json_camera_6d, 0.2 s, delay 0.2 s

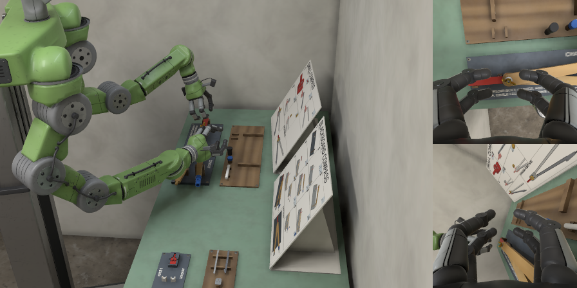R 7 -25 1859, 60 -36 71, 34 92 19, 29, tips 18 -23 147, 18 22 147, -18 22 147, -18 -23 147. L -42 -110 2057, 34 84 42, -22 50 -84, 40, tips 18 28 130, 18 -28 131, -18 -28 131, -18 28 131. Base. Camera 1035, -4 -86 -51
{"right": {"position": [0.007, -0.025, 1.859], "rotation": [0.724, -0.130, -0.677, 0.339, 0.922, 0.185], "gripper": 0.029, "thumb": [0.018, -0.023, 0.147], "index": [0.018, 0.022, 0.147], "middle": [-0.018, 0.022, 0.147], "ring": [-0.018, -0.023, 0.147]}, "left": {"position": [-0.042, -0.110, 2.057], "rotation": [0.913, -0.191, -0.360, -0.224, 0.502, -0.835], "gripper": 0.040, "thumb": [0.018, 0.028, 0.130], "index": [0.018, -0.028, 0.131], "middle": [-0.018, -0.028, 0.131], "ring": [-0.018, 0.028, 0.131]}, "base": [0.000, 0.000, 0.000]}

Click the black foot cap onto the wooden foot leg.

{"right": {"position": [0.001, -0.041, 1.919], "rotation": [0.543, -0.713, -0.445, 0.741, 0.656, -0.147], "gripper": 0.029, "thumb": [0.018, -0.022, 0.146], "index": [0.018, 0.023, 0.147], "middle": [-0.018, 0.023, 0.147], "ring": [-0.018, -0.023, 0.147]}, "left": {"position": [-0.042, -0.109, 2.057], "rotation": [0.915, -0.202, -0.350, -0.210, 0.501, -0.839], "gripper": 0.041, "thumb": [0.018, 0.028, 0.130], "index": [0.018, -0.028, 0.131], "middle": [-0.018, -0.028, 0.131], "ring": [-0.018, 0.028, 0.131]}, "base": [0.000, 0.000, 0.000]}
